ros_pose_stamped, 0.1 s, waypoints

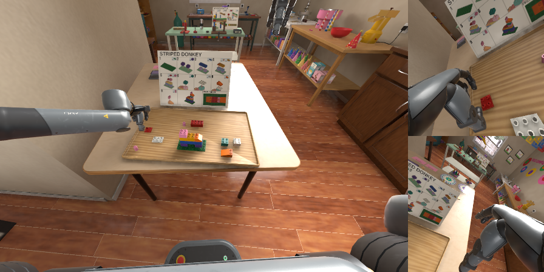R 644 -241 1152, 0 0 -100, 95 -30 0, 96, tips 17 -13 122, 29 106 123, 6 107 125, -18 107 121. L 638 264 779, 1 -1 -100, -99 -14 0, 25, tips 17 -18 108, 26 -74 108, 6 -44 75, -13 -40 67. Base. Camera 130 -3 1224, 68 -3 -73, -5 -100 0
right_pose: {position: {x: 0.6444, y: -0.2414, z: 1.1519}, orientation: {x: -0.808, y: -0.590, z: 0.000, w: 0.000}}
right_gripper: {position: 0.0960}
right_thumb: {thumb_x: 0.0169, thumb_y: -0.0127, thumb_z: 0.1219}
right_index: {index_x: 0.0291, index_y: 0.1060, index_z: 0.1235}
right_middle: {middle_x: 0.0056, middle_y: 0.1070, middle_z: 0.1246}
right_ring: {ring_x: -0.0180, ring_y: 0.1068, ring_z: 0.1211}
left_pose: {position: {x: 0.6385, y: 0.2644, z: 0.7794}, orientation: {x: 0.756, y: -0.655, z: 0.006, w: 0.002}}
left_gripper: {position: 0.0251}
left_thumb: {thumb_x: 0.0172, thumb_y: -0.0175, thumb_z: 0.1080}
left_index: {index_x: 0.0265, index_y: -0.0741, index_z: 0.1084}
left_middle: {middle_x: 0.0056, middle_y: -0.0442, middle_z: 0.0748}
left_ring: {ring_x: -0.0131, ring_y: -0.0404, ring_z: 0.0666}
base: {forward: 0.0000, left: 0.0000, turn_left: 0.000}

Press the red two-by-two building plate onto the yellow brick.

right_pose: {position: {x: 0.6441, y: -0.2422, z: 1.1520}, orientation: {x: -0.808, y: -0.590, z: 0.000, w: 0.000}}
right_thumb: {thumb_x: 0.0168, thumb_y: -0.0127, thumb_z: 0.1219}
left_pose: {position: {x: 0.6387, y: 0.2659, z: 0.7752}, orientation: {x: 0.755, y: -0.656, z: 0.006, w: -0.001}}
left_gripper: {position: 0.0201}
left_index: {index_x: 0.0267, index_y: -0.0751, index_z: 0.1090}
left_middle: {middle_x: 0.0056, middle_y: -0.0434, middle_z: 0.0751}
left_ring: {ring_x: -0.0131, ring_y: -0.0403, ring_z: 0.0662}
base: {forward: 0.0002, left: 0.0000, turn_left: 0.000}
